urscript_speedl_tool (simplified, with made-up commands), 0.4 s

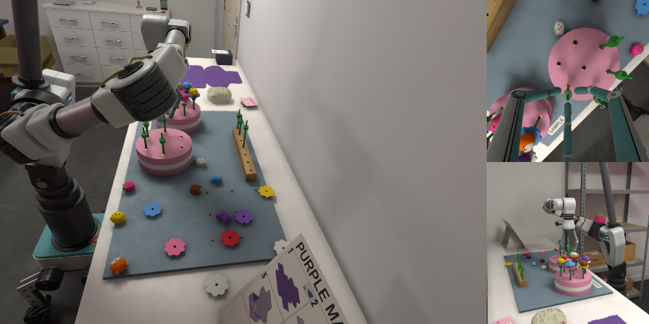R -238 500 862, 0 100 0, -94 0 -33, 32, tips 0 -23 200, 19 11 199, -19 11 199. Base. Camera 652, 7 62 78, 99 -11 0

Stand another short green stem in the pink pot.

speedl(in_tool([0.006, -0.181, -0.061, 0.00, 0.00, 0.00]), a=5)
rq_move(209)
set_thumb([0.000, 0.000, 0.000])
set_index([0.000, 0.000, 0.000])
set_middle([0.000, 0.000, 0.000])
set_base([0.000, 0.000, 0.000])
